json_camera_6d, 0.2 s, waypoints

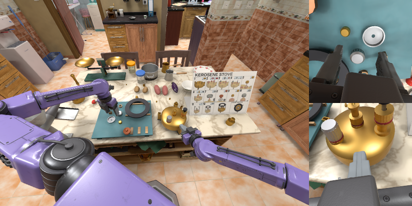R 166 146 680, -28 -30 91, 94 -26 21, 0. L -266 58 709, 0 66 75, -95 -23 21, 61. Base. Head 31 49. Camera 702, 0 -66 -75
{"right": {"position": [0.166, 0.146, 0.680], "rotation": [-0.172, -0.919, -0.355, 0.944, -0.257, 0.208], "gripper": 0.000}, "left": {"position": [-0.266, 0.058, 0.709], "rotation": [-0.314, 0.717, -0.622, -0.949, -0.234, 0.210], "gripper": 0.061}, "base": [0.000, 0.000, 0.000], "head": [0.541, 0.855]}

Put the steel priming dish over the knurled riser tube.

{"right": {"position": [0.166, 0.147, 0.684], "rotation": [-0.172, -0.922, -0.348, 0.944, -0.255, 0.208], "gripper": 0.000}, "left": {"position": [-0.296, 0.081, 0.735], "rotation": [-0.275, 0.725, -0.632, -0.961, -0.208, 0.179], "gripper": 0.061}, "base": [0.000, 0.000, 0.000], "head": [0.539, 0.855]}
